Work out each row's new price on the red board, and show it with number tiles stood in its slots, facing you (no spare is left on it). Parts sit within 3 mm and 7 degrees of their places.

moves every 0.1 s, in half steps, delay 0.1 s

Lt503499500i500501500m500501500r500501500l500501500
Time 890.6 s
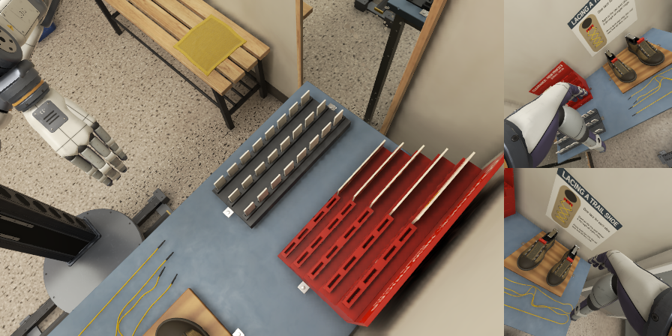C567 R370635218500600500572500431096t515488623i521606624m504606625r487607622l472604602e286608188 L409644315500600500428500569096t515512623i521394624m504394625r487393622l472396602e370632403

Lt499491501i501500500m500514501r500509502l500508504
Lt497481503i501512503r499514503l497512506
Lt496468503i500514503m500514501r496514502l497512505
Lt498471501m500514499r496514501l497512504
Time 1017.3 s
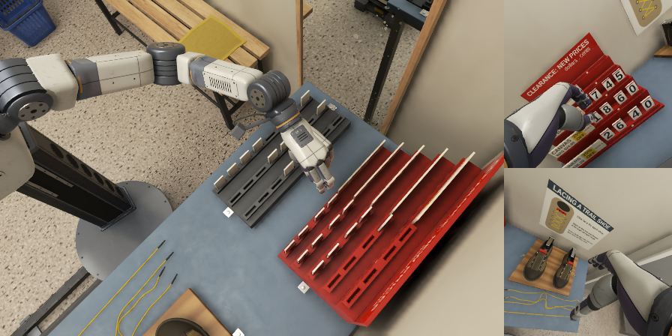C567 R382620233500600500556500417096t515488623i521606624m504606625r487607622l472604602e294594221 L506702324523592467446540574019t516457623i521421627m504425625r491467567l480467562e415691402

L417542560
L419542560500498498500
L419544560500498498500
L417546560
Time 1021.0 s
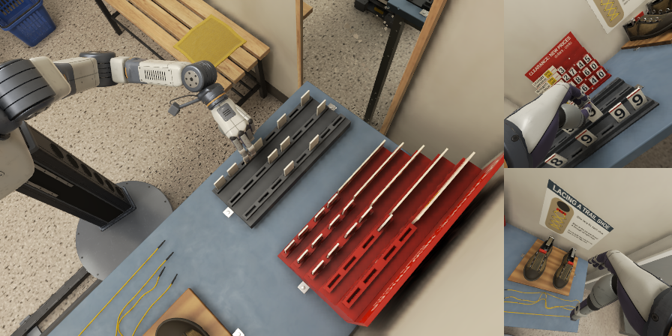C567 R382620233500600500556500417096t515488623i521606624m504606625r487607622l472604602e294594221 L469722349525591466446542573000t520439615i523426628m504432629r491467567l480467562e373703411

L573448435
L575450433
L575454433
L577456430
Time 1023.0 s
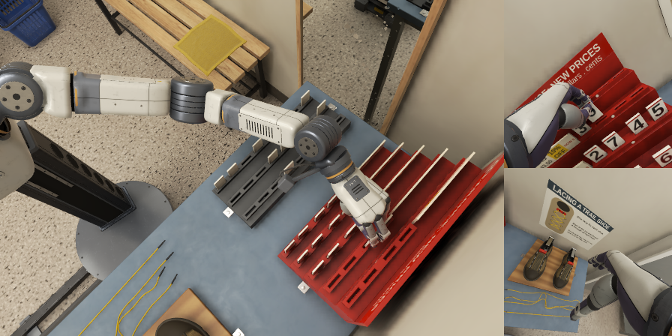C567 R382620233500600500556500417096t515488623i521606624m504606625r487607622l472604602e294594221 L535695289525591466446542573000t520439615i523426628m504432629r491467567l480467562e442679364

hold
L498500500
hold
hold
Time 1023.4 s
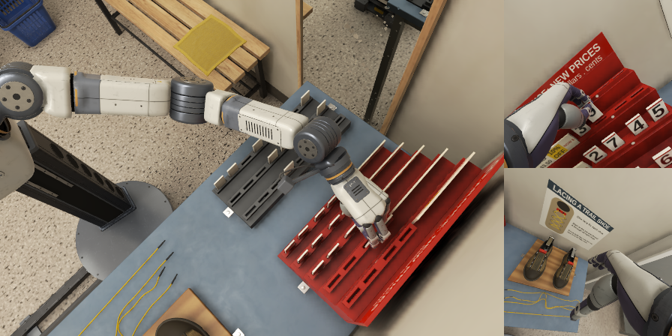C567 R382620233500600500556500417096t515488623i521606624m504606625r487607622l472604602e294594221 L535695289525591466445542572000t520439615i523426628m504432629r491467567l480467562e442679364

hold
L500504500502504502500
L500508500504506502500
L500510500502504502500
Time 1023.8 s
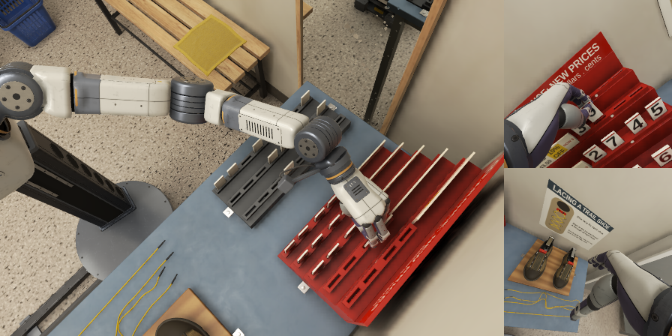C567 R382620233500600500556500417096t515488623i521606624m504606625r487607622l472604602e294594221 L535696289524591467446541574000t520439615i523426628m504432629r491467567l480467562e442679364

L500510500
L500510500
L500512500
L500512500
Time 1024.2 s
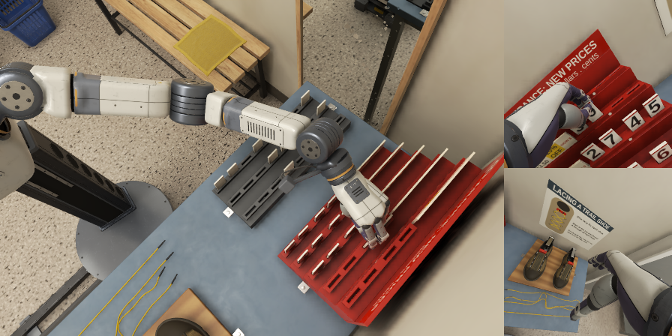C567 R382620233500600500556500417096t515488623i521606624m504606625r487607622l472604602e294594221 L534698289523592467447540574000t520439615i523426628m504432629r491467567l480467562e442679363

L500510500
L502508500
L500508500
L500504500
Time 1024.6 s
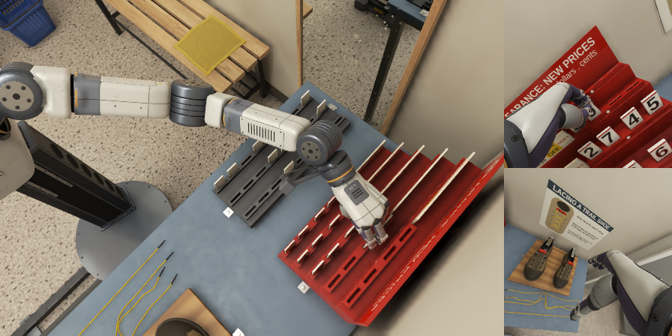C567 R382620233500600500556500417096t515488623i521606624m504606625r487607622l472604602e294594221 L535700289523592467447540574000t520439615i523426628m504432629r491467567l480467562e442680363

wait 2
Lt498511506i498497500m500496500
Lm500497500
Lt498512506m500497500
Lt498512505i499498500m500497500
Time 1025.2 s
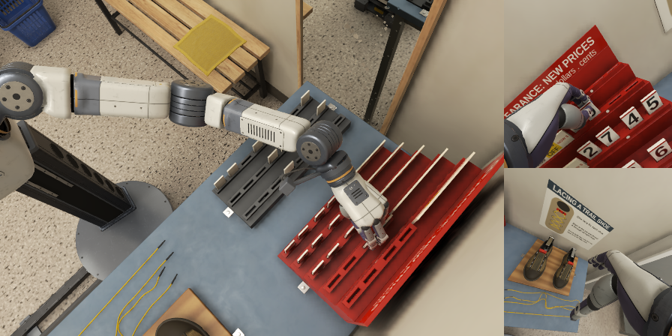C567 R382620233500600500556500417096t515488623i521606624m504606625r487607622l472604602e294594221 L535700289523591467447540574007t518448620i521423628m504429629r491467567l480467562e442680363

Lt498510503i500498499m500497499
Lt498506502
Li501498499m500497499
Lt500499500i500498499
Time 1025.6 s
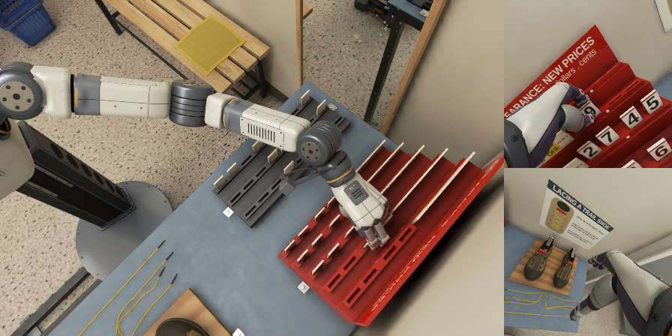C567 R382620233500600500556500417096t515488623i521606624m504606625r487607622l472604602e294594221 L535700289523592467447540574019t516458623i521422628m504426628r491467567l480467562e442680363

Lm500497500
Li500500499m500498499
Li500502500
hold
L500498500i500503500m500501499
L500488500i500501500
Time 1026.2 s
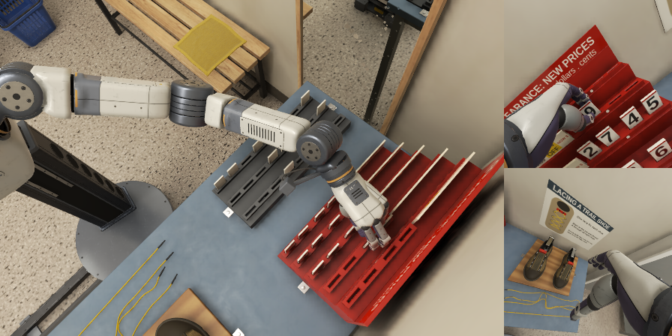C567 R382620233500600500556500417096t515488623i521606624m504606625r487607622l472604602e294594221 L535700289523592467447540574019t516457623i521422627m504423627r491467567l480467562e442680363

L500474500
L496464504m500501499
L489466513
L472480535
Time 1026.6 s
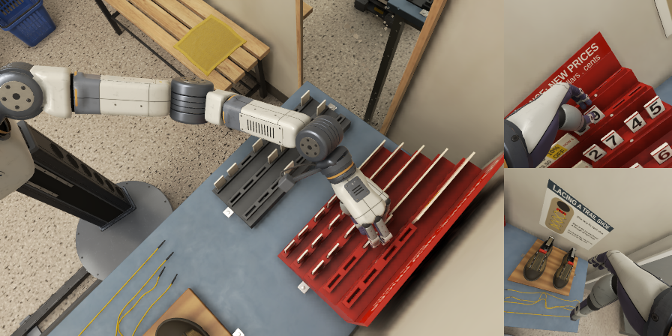C567 R382620233500600500556500417096t515488623i521606624m504606625r487607622l472604602e294594221 L534694290523591467447540574018t516457623i521423627m504424626r491467567l480467562e443678365

L455496560
L443512575
L438524579
L436534579498500500500e440530587
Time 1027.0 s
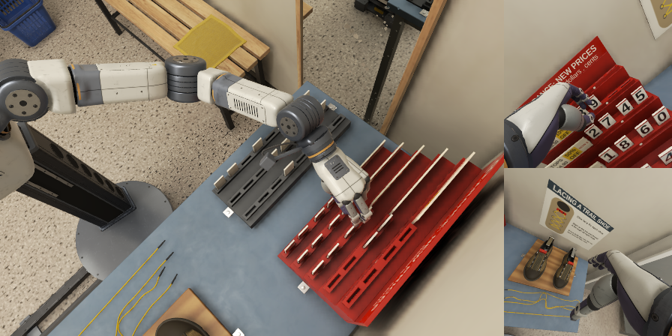C567 R382620233500600500556500417096t515488623i521606624m504606625r487607622l472604602e294594221 L523696305524591467447541574018t516457623i521423627m504425626r491467567l480467562e435680385

L436538579e431542571
L438544581500498500500
L438546583500498500500
L440548581
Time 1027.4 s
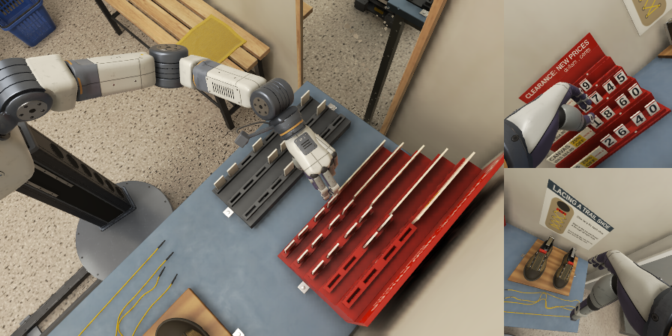C567 R382620233500600500556500417096t515488623i521606624m504606625r487607622l472604602e294594221 L509704321525591467446542573018t516457623i521423627m504425626r491467567l480467562e419690398

L440552581
L442558579498498500500
L445562573
L457562558
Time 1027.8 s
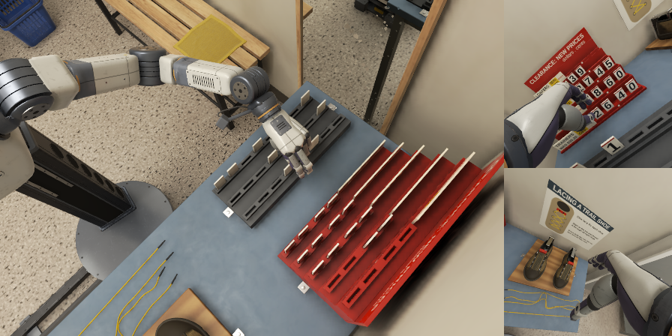C567 R382620233500600500556500417096t515488623i521606624m504606625r487607622l472604602e294594221 L497715337526590466446543572018t516457623i521423627m504425626r491467567l480467562e401699405

L470560539
L485556521
L496550506
L500536500
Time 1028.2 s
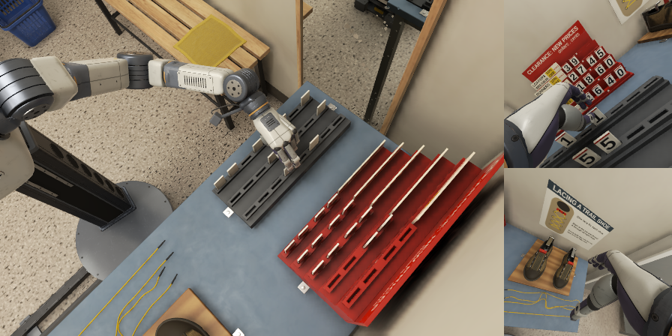C567 R382620233500600500556500417096t515488623i521606624m504606625r487607622l472604602e294594221 L493727343526590466446543572018t516457623i521423627m504425626r491467567l480467562e393703405

L500524500
hold
hold
hold
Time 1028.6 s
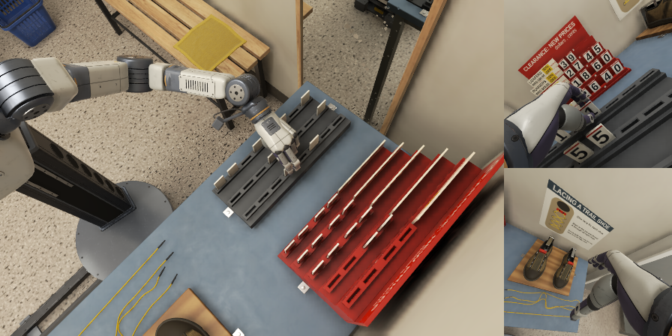C567 R382620233500600500556500417096t515488623i521606624m504606625r487607622l472604602e294594221 L493730343525590466446543572018t516457623i521423627m504425626r491467567l480467562e393704404

hold
Lt502488495i500505500m500503501
Li502503501
Lt502489495
Lt502493496i501503500m500503500
Lt501495497i500502501m500503501
